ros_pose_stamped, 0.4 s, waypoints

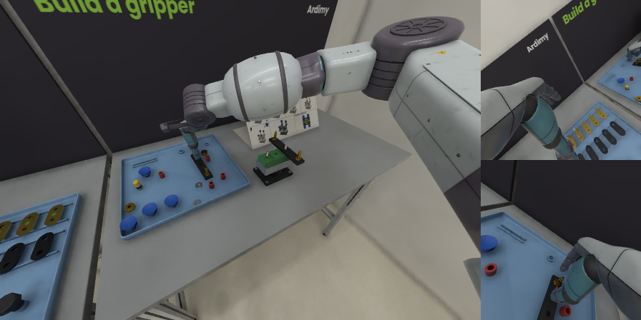R 774 29 43, 0 0 -100, 97 26 0, 29, tips 21 25 156, 22 95 158, 9 55 93. L 505 547 357, 0 0 -100, -100 0 0, 119, tips 21 14 152, 30 -130 154, 6 -130 154. Base. Head -15 42. Camera 238 -22 441, 72 -19 -67, -26 -97 0
right_pose: {position: {x: 0.7736, y: 0.0289, z: 0.0430}, orientation: {x: 0.608, y: 0.794, z: 0.002, w: 0.001}}
right_gripper: {position: 0.0292}
right_thumb: {thumb_x: 0.0207, thumb_y: 0.0251, thumb_z: 0.1556}
right_index: {index_x: 0.0216, index_y: 0.0945, index_z: 0.1578}
right_middle: {middle_x: 0.0088, middle_y: 0.0547, middle_z: 0.0929}
left_pose: {position: {x: 0.5055, y: 0.5472, z: 0.3569}, orientation: {x: -0.707, y: 0.707, z: -0.001, w: 0.001}}
left_gripper: {position: 0.1190}
left_thumb: {thumb_x: 0.0214, thumb_y: 0.0135, thumb_z: 0.1519}
left_index: {index_x: 0.0299, index_y: -0.1296, index_z: 0.1536}
left_middle: {middle_x: 0.0057, middle_y: -0.1301, middle_z: 0.1545}
base: {forward: 0.0000, left: 0.0000, turn_left: 0.000}
head: {pan: -0.260, tilt: 0.728}

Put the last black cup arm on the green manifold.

right_pose: {position: {x: 0.7737, y: 0.0288, z: 0.0433}, orientation: {x: 0.608, y: 0.794, z: 0.002, w: 0.001}}
right_gripper: {position: 0.0850}
right_thumb: {thumb_x: 0.0215, thumb_y: -0.0135, thumb_z: 0.1516}
right_index: {index_x: 0.0214, index_y: 0.1293, index_z: 0.1530}
right_middle: {middle_x: 0.0088, middle_y: 0.0542, middle_z: 0.0921}
left_pose: {position: {x: 0.5055, y: 0.5472, z: 0.3569}, orientation: {x: -0.707, y: 0.707, z: 0.000, w: 0.000}}
base: {forward: 0.0000, left: 0.0001, turn_left: 0.000}
head: {pan: -0.258, tilt: 0.727}
